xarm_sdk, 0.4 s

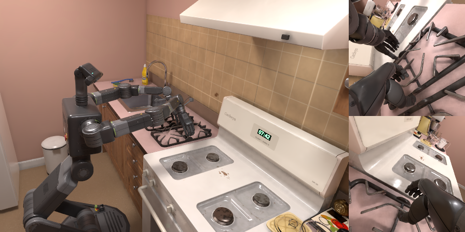R 657 -123 981, 22 9 -97, 3 -100 -9, 56, tips 15 12 124, 21 83 126, 4 82 125, -13 83 121, -27 85 109. L 648 46 979, 22 9 -97, -3 100 8, 56, tips 15 -11 124, 21 -82 126, 4 -82 125, -13 -83 121, -28 -85 109. Base. Camera -152 -1342 1756, 45 79 -42, 88 -47 5
right.set_servo_cartesian([657.3, -123.3, 981.2, -174.8, -12.6, 0.5])
right.set_gripper_position(494)
right.move_thumb(15.1, 11.8, 124.4)
right.move_index(20.8, 82.8, 125.7)
right.move_middle(3.8, 82.3, 125.4)
right.move_ring(-12.6, 82.7, 121.3)
right.move_little(-27.4, 84.8, 109.1)
left.set_servo_cartesian([647.7, 45.8, 979.0, 175.2, 12.8, -179.1])
left.set_gripper_position(495)
left.move_thumb(14.8, -11.3, 124.5)
left.move_index(20.8, -82.0, 125.6)
left.move_middle(3.9, -82.4, 125.3)
left.move_ring(-12.7, -82.8, 121.5)
left.move_little(-27.7, -84.8, 108.8)
base.move(0.0, 0.0, 0.0)

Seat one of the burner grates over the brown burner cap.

right.set_servo_cartesian([656.9, -125.5, 969.7, -175.0, -12.8, 0.5])
right.move_thumb(15.2, 11.5, 124.4)
right.move_index(20.8, 82.6, 125.8)
right.move_middle(3.8, 82.1, 125.3)
right.move_ring(-12.6, 82.8, 121.3)
right.move_little(-27.4, 84.4, 109.0)
left.set_servo_cartesian([647.3, 42.7, 968.4, 174.9, 13.1, -179.7])
left.set_gripper_position(494)
left.move_thumb(14.9, -11.3, 124.7)
left.move_index(20.9, -81.2, 125.6)
left.move_middle(3.9, -82.3, 124.6)
left.move_ring(-12.9, -82.7, 121.8)
base.move(0.1, 0.1, 0.0)
